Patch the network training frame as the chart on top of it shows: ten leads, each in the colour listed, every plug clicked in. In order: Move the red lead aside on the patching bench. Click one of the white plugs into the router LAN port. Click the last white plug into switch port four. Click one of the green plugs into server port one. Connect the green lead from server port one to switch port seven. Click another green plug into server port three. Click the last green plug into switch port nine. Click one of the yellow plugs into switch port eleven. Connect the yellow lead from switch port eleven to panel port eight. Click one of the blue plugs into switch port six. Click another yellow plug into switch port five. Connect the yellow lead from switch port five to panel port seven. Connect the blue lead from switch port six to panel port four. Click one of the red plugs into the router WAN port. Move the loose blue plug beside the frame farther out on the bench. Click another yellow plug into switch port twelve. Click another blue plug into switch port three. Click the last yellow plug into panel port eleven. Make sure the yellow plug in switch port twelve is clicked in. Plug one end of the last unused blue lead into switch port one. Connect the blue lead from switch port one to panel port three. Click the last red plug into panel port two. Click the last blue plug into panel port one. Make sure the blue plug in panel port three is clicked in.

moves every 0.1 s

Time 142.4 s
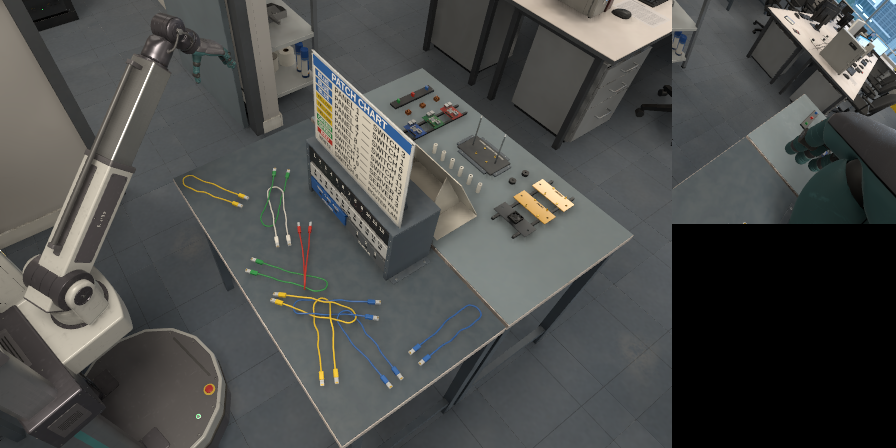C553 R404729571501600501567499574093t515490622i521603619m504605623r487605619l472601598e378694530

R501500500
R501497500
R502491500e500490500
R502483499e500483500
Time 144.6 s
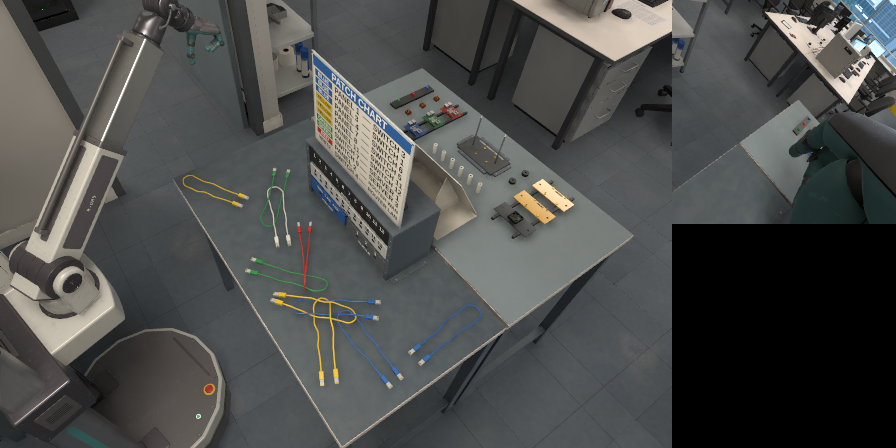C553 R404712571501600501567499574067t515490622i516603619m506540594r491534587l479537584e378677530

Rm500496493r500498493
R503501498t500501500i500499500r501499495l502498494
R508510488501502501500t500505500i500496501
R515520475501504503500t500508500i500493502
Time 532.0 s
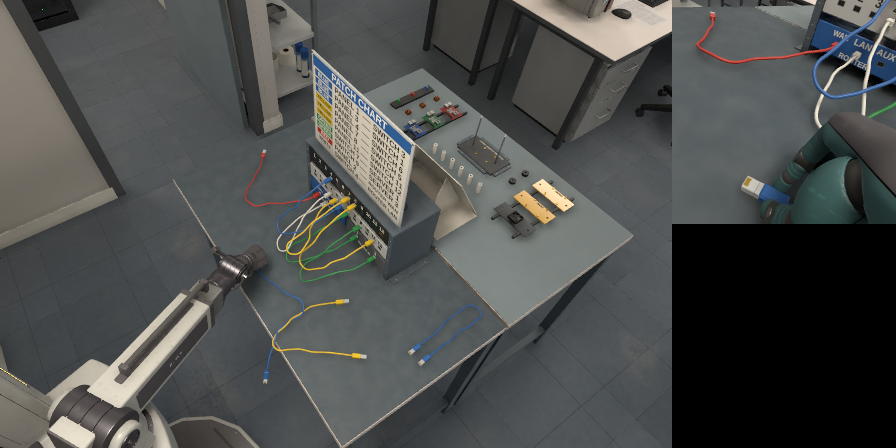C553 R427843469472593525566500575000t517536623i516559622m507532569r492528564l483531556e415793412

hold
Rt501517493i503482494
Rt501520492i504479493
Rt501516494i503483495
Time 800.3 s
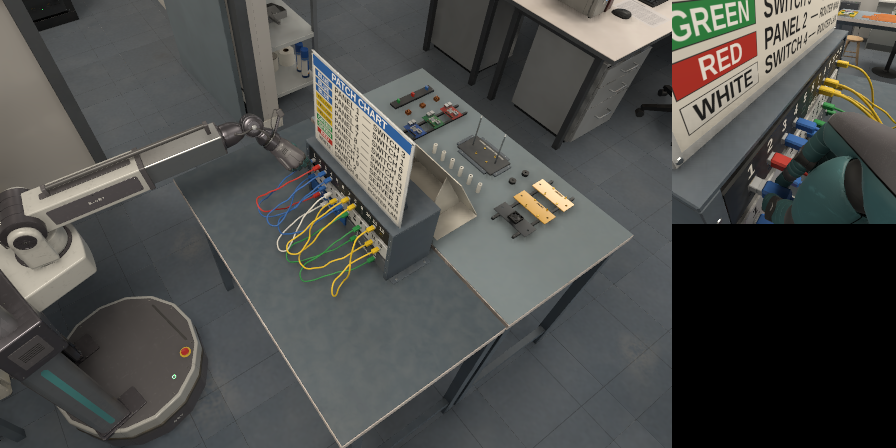C553 R475794537540583540566504425000t518541622i515564622m507533570r492528564l483531556e412756525

hold
hold
R501501503500507497500t503522489i504477493m500500501r500501499
R500501503502512492500t505534479i507464485r500501500l501500502
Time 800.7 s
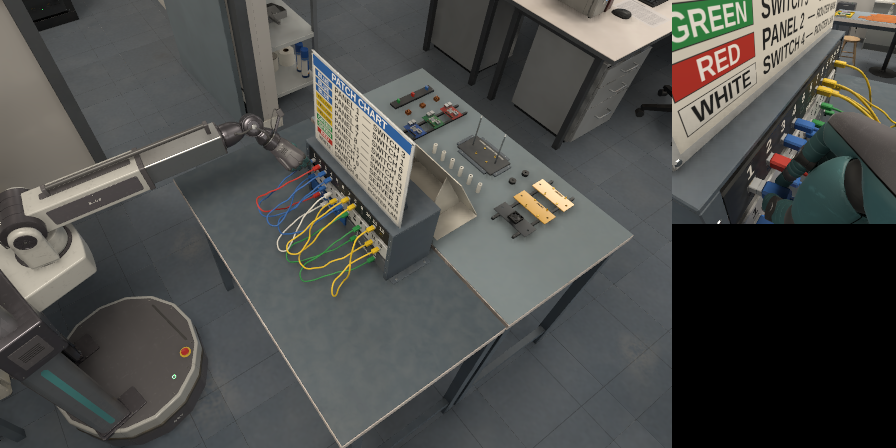C553 R475794537543582538563503423000t518541622i516564622m507533570r492529564l483531556e411757526

R499503502508509484500t506538474i509458480
R500504500514504477500i509458479r499500499l500500501
R500504499518502474500t505536477i508461482m500500499
R500504499518501476500t504529483i506468487r499500498
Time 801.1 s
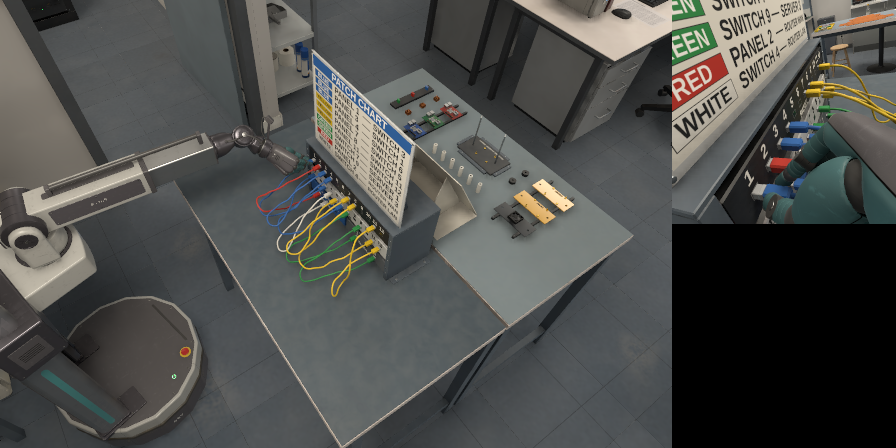C553 R475794537568557547556500417000t518542622i516564622m507533570r492529564l483531557e402769524

R501503501512501486500t506533479i507464484r500500498l501500500
R502501502506501496500t504535478i507465483
R503500504504501501500i507464483
R504500506504502502500t505539474i508460479
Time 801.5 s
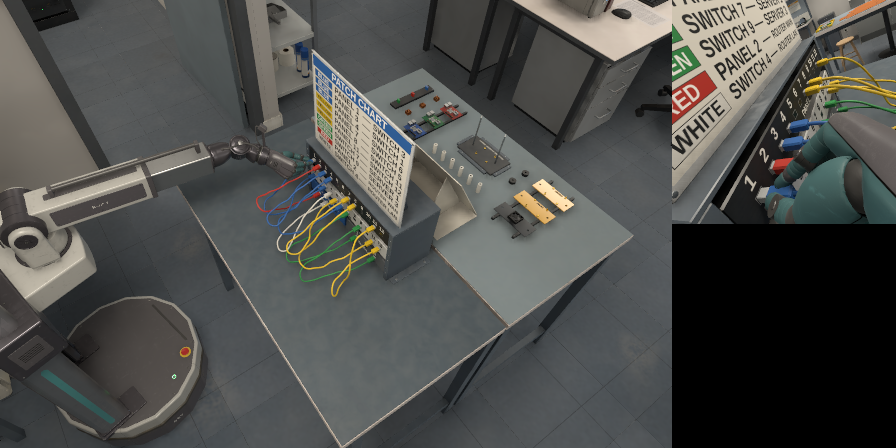C553 R476795538574542552555505417000t516543621i516562622m507533570r492529564l483531556e400775523

R503500507503502502500t507540472i509457477
R503501508503502503500
R505502507503501502500t507539472
R507503506502501502500
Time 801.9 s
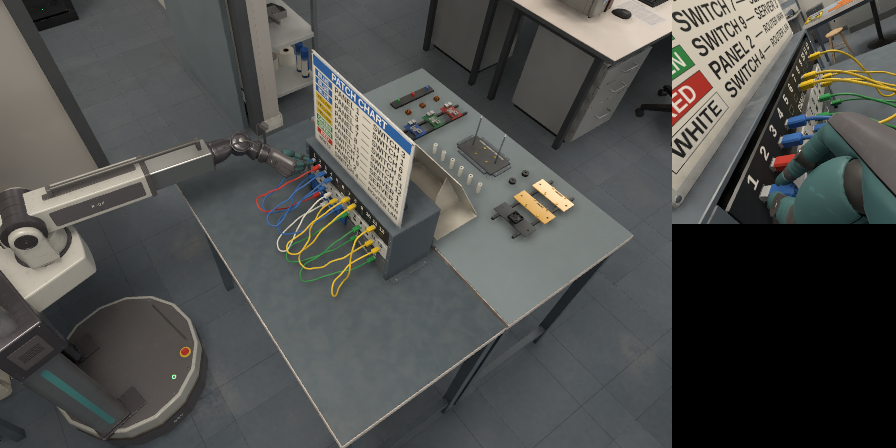C553 R476794539575542551552510415000t515544621i515565623m507533570r492529564l483531556e400773524

R508502504502500502500
R509501504
R509501506501500501500
R507501509
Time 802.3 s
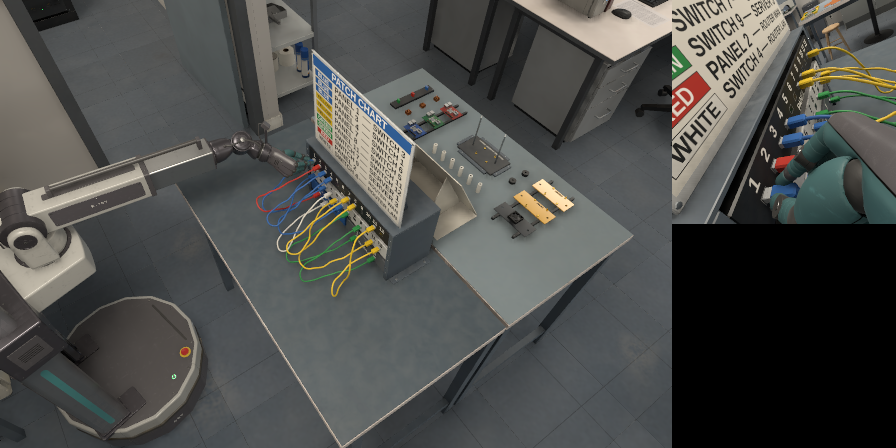C553 R476794539575542551551513415000t512545620i515565623m507533570r492529564l483531556e402773525

R506502511
R504503510500499500500
R503503506
R505503504
